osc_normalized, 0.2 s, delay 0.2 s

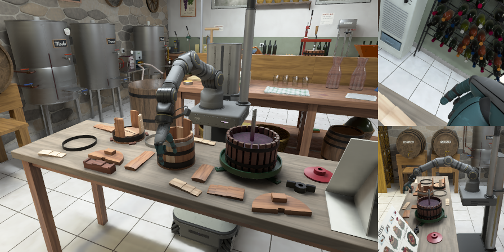R 677 44 111, -11 25 -96, 98 -12 -14, 44, tips 13 1 105, 12 78 105, 5 36 62. Base. Camera 1339 408 514, -86 -37 -36, -39 92 0

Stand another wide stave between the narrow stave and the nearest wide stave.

[-0.143, 0.249, -0.034, 0.128, -0.063, 0.074, -0.09, 0.000, 0.000, 0.000, 0.000, 0.000, 0.000, 0.000, 0.000, 0.000, 0.000, 0.000, 0.000]
